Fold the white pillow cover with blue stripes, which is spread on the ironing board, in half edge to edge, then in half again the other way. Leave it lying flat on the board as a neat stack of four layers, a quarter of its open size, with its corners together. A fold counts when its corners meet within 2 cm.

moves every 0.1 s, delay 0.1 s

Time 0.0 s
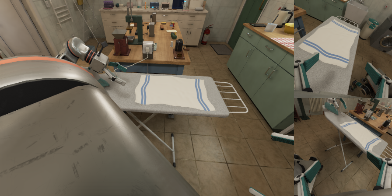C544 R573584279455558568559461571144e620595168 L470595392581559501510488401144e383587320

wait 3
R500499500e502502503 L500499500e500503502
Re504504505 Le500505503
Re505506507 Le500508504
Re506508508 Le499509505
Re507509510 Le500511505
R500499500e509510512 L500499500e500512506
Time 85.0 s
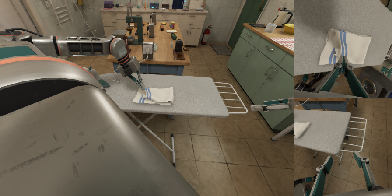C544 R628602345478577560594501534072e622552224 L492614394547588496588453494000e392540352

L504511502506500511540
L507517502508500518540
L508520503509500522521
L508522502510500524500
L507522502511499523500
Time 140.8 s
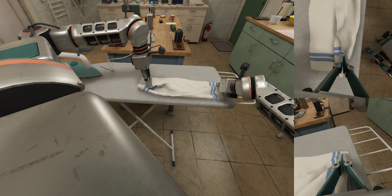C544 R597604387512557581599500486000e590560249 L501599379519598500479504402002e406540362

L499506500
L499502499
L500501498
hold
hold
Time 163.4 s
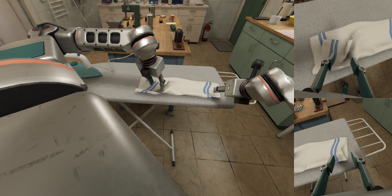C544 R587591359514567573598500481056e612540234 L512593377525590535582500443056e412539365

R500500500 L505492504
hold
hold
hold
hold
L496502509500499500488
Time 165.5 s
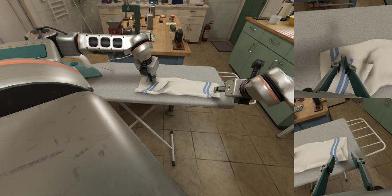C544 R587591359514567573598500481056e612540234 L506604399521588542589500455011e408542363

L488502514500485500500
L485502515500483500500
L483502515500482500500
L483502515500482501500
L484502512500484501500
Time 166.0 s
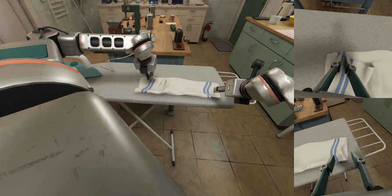C544 R587591359514567573598500481056e612540234 L501604404513588545597499474011e409542364

L486502510500486501500
L489502507500490500500
L492501505500493500500
L495497503
L498491502500498501529
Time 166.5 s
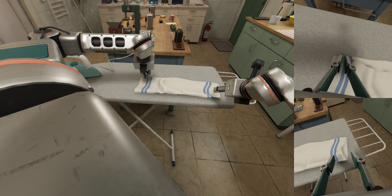C544 R587591359514567573598500481056e612540234 L497604407505588547599499489011e410542364

L503476498501503500500
L508464495503508500500
L508467494503509500500
L505480496
L502493499501502500500
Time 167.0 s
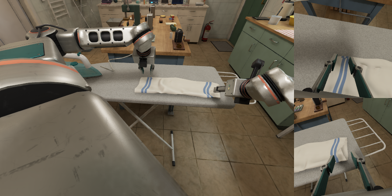C544 R587591359514567573598500481056e612540234 L498594406508587549599500483041e410541364

L501498500
hold
hold
hold
hold
R500500500500499500490 L510498498500502500505e507496504
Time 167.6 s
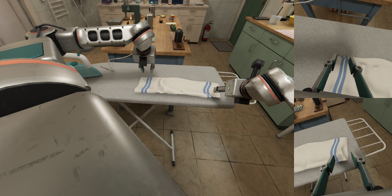C544 R587591359514567573598500481056e612540234 L499593406509587549598500483041e409541364

R501500500 L521496497500503500500
R502501500500498500500 L536492495500505500500
R502502500501497499500 L546490495500506500500
R502502500501497499500 L555488493500507500500
R502502500501496500500 L561486492500508500500
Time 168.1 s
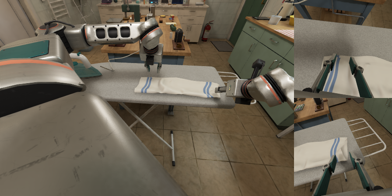C544 R587592358513566574599500483046e613540233 L512590404512587548597500476046e420538369

R502501501501496500500 L564486491500509500500
R502502501 L565487491500509500500
R502502501501497500500 L565490490500508499500
R502502501500497500500 L566493490500508499500e557491506
R502502501500497500500 L566497489500507499500e557495504
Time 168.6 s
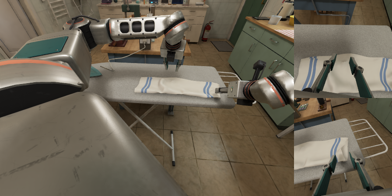C544 R588592359510566575599500487046e613541232 L535585401516587546594500467046e438536373

R502502501501497500500 L566501489500507500500e559496501
R501503501501497500500 L565505488499506500500
R502502501501497500500 L565508488499506500500
R502501501501497500500 L565510487499506500500
R502501501501497500500 L564511487500505500500
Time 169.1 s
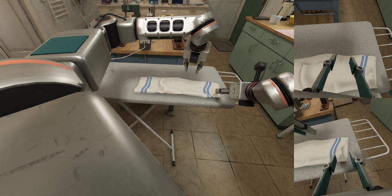C544 R588593359507565576600500491046e614543231 L561586397520588544591500459045e462535373

R502502501 L565512487500505500500
R502503502500498500500 L564513487500505499500
R501502502500498500500 L560512487499505499500
R501502502501498500500 L555511489499505499500
R501502501501498500500 L546509491
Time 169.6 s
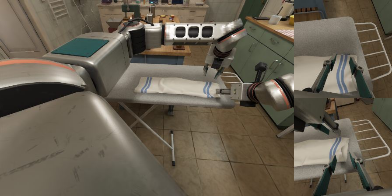C544 R589594360504565576600500495046e615544231 L586591391522588541588500452045e485537368

L535507493500503500500
L521504496
L510502498
hold
hold
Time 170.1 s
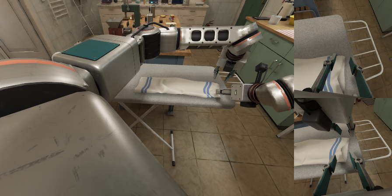C544 R590594360503564577600500496046e615545230 L597593389523589540586500450045e498539362

hold
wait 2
R502506503500500503484 L501507501502500502495
R504513506500500505500 L502514502503500504500
R505519507500500505500 L503521502
R505521507 L502522502
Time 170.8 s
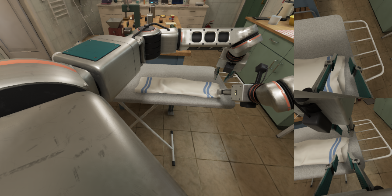C544 R590596361501564577600503496030e615547231 L598596389521588542586503450041e500540360

R502520504 L501521501
R501518502 L500518500
R500516500 L500515500
R501513500 L500512500500500500497
R499508500 L498508501500500500497
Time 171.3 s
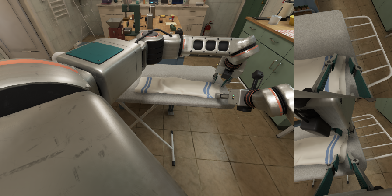C544 R591603362500564577600505496030e613552231 L598603390520588542586505450040e501543360

R498506500500500500494 L496507502
R496506500 L494507503500500501494
R495506501499500501488 L493507504499500501486
R494506501 L493507505
R495506501498500500494 L494507504499500501490
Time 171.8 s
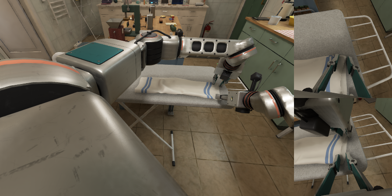C544 R590604363500563578600505496018e613553232 L597604391521588543586505450025e500544361

R494506501 L494507504
R495505500499500500496 L494506503499500501493
R494506500 L493507504
R494506500 L493506505499499500495
L494506504499499500495
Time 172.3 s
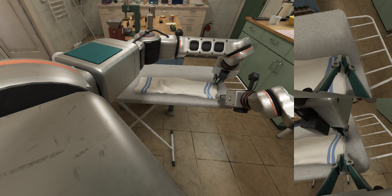C544 R589604363500563578600505496006e613553232 L595604392520588543586505449007e497544362

L495506504
L497506504500500501500
hold
hold
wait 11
R497506500498499500495
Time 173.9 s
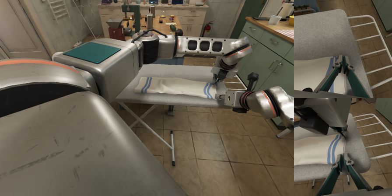C544 R588604363500563578600505496006e613553232 L595604392521588542586504449004e497544363

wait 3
L498506503
hold
hold
R498505500 L498505503
R498499499499500498500 L498499504499499498500
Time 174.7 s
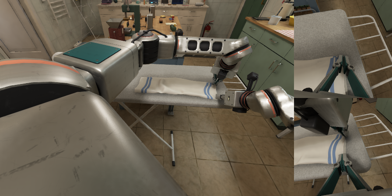C544 R588604363500563578600504497000e613553232 L594604392521588543586504449004e497544363

R498491499499500496500 L498491504497499496500
R500482499499500495500 L500482504
R502474500e501476501 L502475502
R504478499 L504479499
R503488499 L503488498
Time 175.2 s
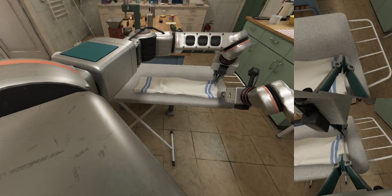C544 R588599362503564577600500497000e613549232 L594598392523588540587500450003e495542364

R501497500 L501497500
hold
hold
hold
hold
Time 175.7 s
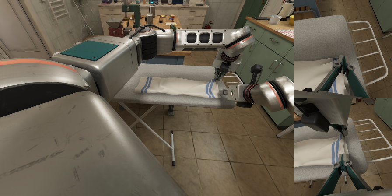C544 R588597362503564577600500497000e613546232 L595596392523588540587500450003e495541363

hold
R500502500
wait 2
R503501502496500503540
R505501504493500506500
R506502506493500506500
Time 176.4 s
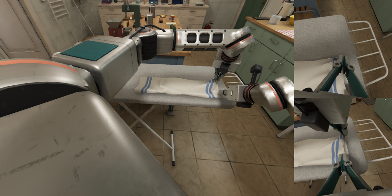C544 R588597362503564576600500497000e613546233 L595596392523588540587500450003e495541363

R506505506
R505510504
R503514502
R501517501
R501518501
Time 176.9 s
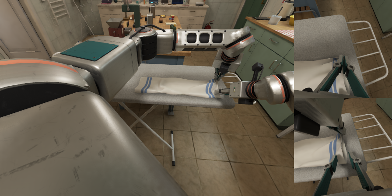C544 R591599364499569572600505497040e610546235 L595597392523588540587500450003e495541363

R501516501
R500513500
R498508500
R496508500499500500492
R494508500
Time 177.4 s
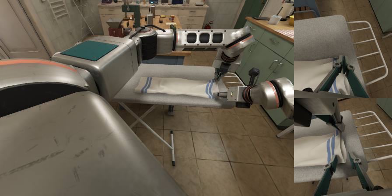C544 R591604365500568573600504497040e610549236 L595596393523588540587500450003e495541363

R492508500499500501484
R489508500
R488507500499499502490
R487507500
R489507500498499501492
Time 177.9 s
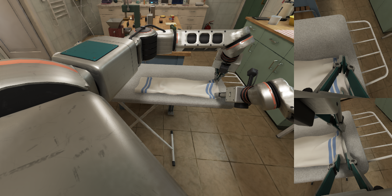C544 R589604365500568573600504496016e610549236 L595597392523588540587500450003e495541363

R489507500
R492507499498500501495
hold
hold
R496507499499500501500
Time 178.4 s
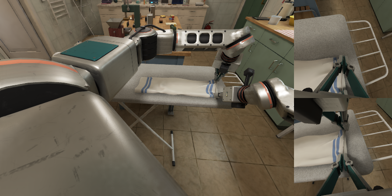C544 R587604365500569573600504497003e609549237 L595597392523589540587500450003e495541363

hold
hold
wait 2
R498499499498500498500
R498491499498500495500
R499481499 L501498501
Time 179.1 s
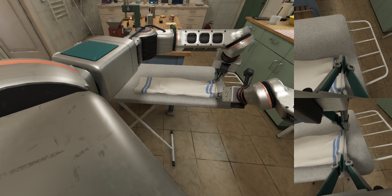C544 R586604365500569573600504496002e609548237 L595597392523589540587500450003e495541363

R503472498 L503494501
R511469497 L510487499
R517469497 L516483498
R515478497 L515485497
R510487498
